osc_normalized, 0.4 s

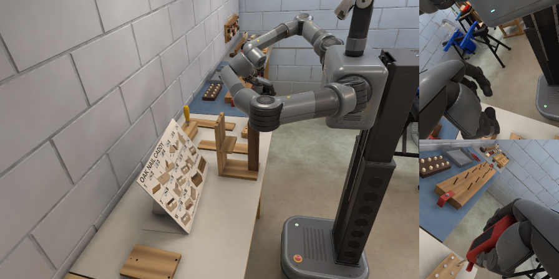R 434 -338 258, 0 -7 -100, 0 -100 7, 35, tips 17 22 123, 26 74 124, 6 74 125, -15 70 121. L 372 -20 315, 1 0 -100, 74 67 1, 8, tips 17 -29 108, 25 -63 109, 6 -44 75, -13 -40 67. Base. Camera 308 1096 892, 23 -79 -57, -97 -22 -8

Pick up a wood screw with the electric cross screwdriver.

[-0.067, -0.014, -0.216, -0.008, 0.009, -0.083, 0.58, 0.000, 0.000, 0.000, 0.000, 0.000, 0.000, 0.000, 0.000, 0.000, 0.000, 0.000, 0.000, -0.003, -0.001, 0.000, 0.000, 0.000, 0.000, 0.83, 0.000, 0.000, 0.000, 0.000, 0.000, 0.000, 0.000, 0.000, 0.000, 0.000, 0.000, 0.000, 0.000, 0.000, 0.000]
